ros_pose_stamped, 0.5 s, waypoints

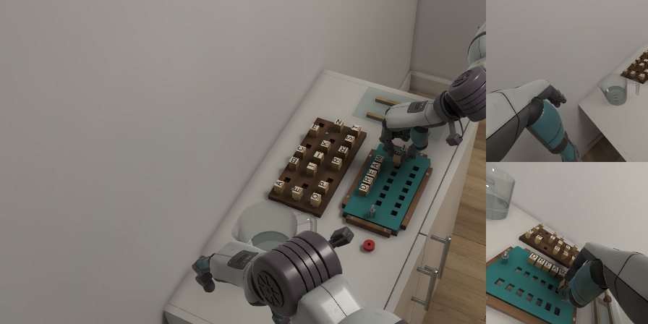R 612 -13 68, 7 2 -100, 98 17 7, 4, tips 22 41 153, 24 74 155, 9 55 78. L 537 570 308, 0 1 -100, -100 0 0, 119, tips 22 14 152, 30 -130 154, 6 -130 154. Camera 138 923 1242, 48 -45 -75, -76 -64 -9
right_pose: {position: {x: 0.6115, y: -0.0132, z: 0.0676}, orientation: {x: 0.644, y: 0.764, z: 0.029, w: 0.021}}
right_gripper: {position: 0.0036}
right_thumb: {thumb_x: 0.0215, thumb_y: 0.0410, thumb_z: 0.1532}
right_index: {index_x: 0.0238, index_y: 0.0744, index_z: 0.1549}
right_middle: {middle_x: 0.0090, middle_y: 0.0555, middle_z: 0.0783}
left_pose: {position: {x: 0.5370, y: 0.5701, z: 0.3078}, orientation: {x: -0.707, y: 0.708, z: 0.003, w: 0.003}}
left_gripper: {position: 0.1190}
left_thumb: {thumb_x: 0.0215, thumb_y: 0.0137, thumb_z: 0.1519}
left_index: {index_x: 0.0299, index_y: -0.1297, index_z: 0.1536}
left_middle: {middle_x: 0.0058, middle_y: -0.1302, middle_z: 0.1545}

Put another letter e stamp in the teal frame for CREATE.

right_pose: {position: {x: 0.6108, y: -0.0134, z: 0.0602}, orientation: {x: 0.644, y: 0.764, z: 0.028, w: 0.021}}
right_gripper: {position: 0.0000}
right_thumb: {thumb_x: 0.0224, thumb_y: 0.0494, thumb_z: 0.1503}
right_index: {index_x: 0.0248, index_y: 0.0664, index_z: 0.1527}
right_middle: {middle_x: 0.0090, middle_y: 0.0555, middle_z: 0.0781}
left_pose: {position: {x: 0.5372, y: 0.5701, z: 0.3076}, orientation: {x: -0.707, y: 0.707, z: 0.000, w: 0.000}}
